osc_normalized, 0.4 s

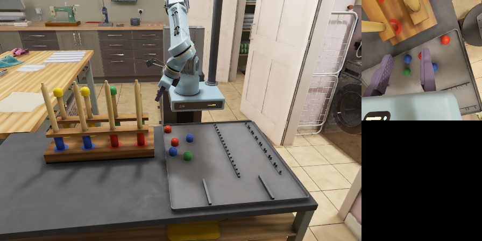R 546 -185 1091, -11 -43 -90, -97 25 0, 47. Base. Camera 1456 -220 1478, -86 11 -49, 12 99 1

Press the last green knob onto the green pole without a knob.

[0.347, 0.326, -0.362, -0.002, 0.001, 0.014, -0.29, 0.000, 0.000, 0.000]
